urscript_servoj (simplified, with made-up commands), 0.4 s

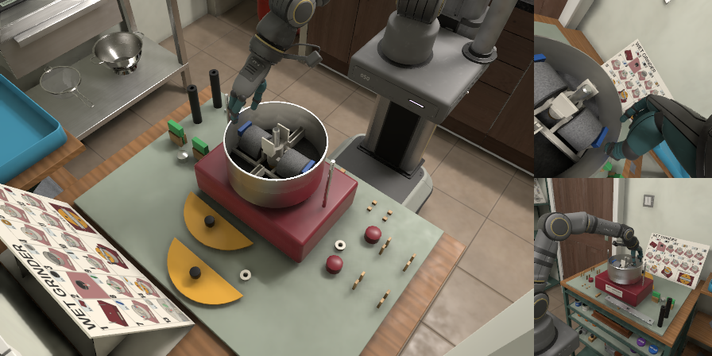R joints -12 26 -27 84 18 32 -22, 614 -79 232, 4 -14 -99, 100 -2 5, 26, tips 13 12 104, 13 66 105, 5 37 62. Torso joints 534. Base. Camera 1038 337 828, -45 -38 -81, -65 76 0
servoj([-0.2062, 0.4591, -0.4652, 1.4648, 0.3167, 0.5668, -0.3757])
rq_move(171)
set_thumb([0.013, 0.012, 0.104])
set_index([0.013, 0.066, 0.105])
set_middle([0.005, 0.037, 0.062])
set_torso([0.534])
set_base([0.000, 0.000, 0.0000])

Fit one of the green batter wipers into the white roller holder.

servoj([-0.2076, 0.4592, -0.4677, 1.4531, 0.3133, 0.5791, -0.3710])
rq_move(162)
set_thumb([0.013, 0.009, 0.105])
set_index([0.013, 0.071, 0.106])
set_middle([0.005, 0.037, 0.067])
